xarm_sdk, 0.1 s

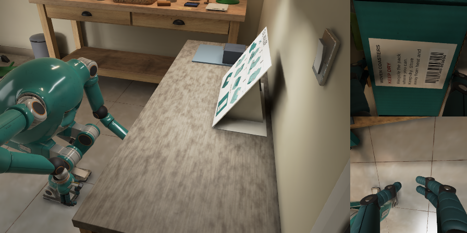R 339 -323 387, 6 17 -98, 2 -98 -17, 30, tips 0 -24 145, 12 23 147, -12 24 147. L 563 277 82, 72 8 -69, -69 -6 -72, 126, tips 0 89 136, 12 -88 138, -12 -88 138. Base. Camera 946 -987 1383, -18 80 -57, 97 24 2
right.set_servo_cartesian([338.5, -323.5, 386.9, -170.1, -3.3, 0.5])
right.set_gripper_position(202)
right.move_thumb(0.0, -23.8, 145.3)
right.move_index(11.5, 23.1, 146.7)
right.move_middle(-11.5, 23.6, 146.8)
left.set_servo_cartesian([563.0, 277.1, 81.9, -133.7, 0.7, -84.0])
left.set_gripper_position(850)
left.move_thumb(0.0, 88.6, 136.3)
left.move_index(11.5, -87.7, 137.9)
left.move_middle(-11.5, -87.7, 138.0)
base.move(0.0, 0.0, 0.0)

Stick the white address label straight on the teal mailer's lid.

right.set_servo_cartesian([338.5, -323.5, 386.7, -170.0, -3.3, 0.5])
right.set_gripper_position(203)
right.move_thumb(0.0, -24.1, 144.8)
right.move_index(11.5, 23.6, 146.6)
right.move_middle(-11.5, 23.3, 146.8)
left.set_servo_cartesian([566.8, 276.6, 77.1, -133.8, 0.8, -84.0])
left.move_thumb(0.0, 88.9, 136.8)
left.move_index(11.5, -87.8, 138.3)
left.move_middle(-11.5, -87.8, 138.1)
base.move(0.1, 0.0, 0.0)
